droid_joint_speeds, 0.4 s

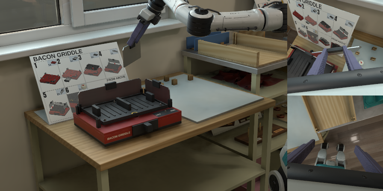R joints 138 0 -111 59 141 -101 55, 440 9 457, 0 0 -100, 0 -100 0, 128. L joints 87 96 -70 89 65 -82 46, 407 725 299, 33 47 -82, 82 -58 0, 49. Torso joints 334. Base. Camera -1424 1049 698, 93 -18 -33, -21 -98 -4

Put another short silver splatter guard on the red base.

[0.00, 0.00, 0.00, 0.00, 0.00, 0.00, 0.00, 0.00, 0.25, 0.23, -0.10, -0.14, -0.20, -0.26, 0.18, 0.69, -0.001, 0.000, 0.000, 0.000]
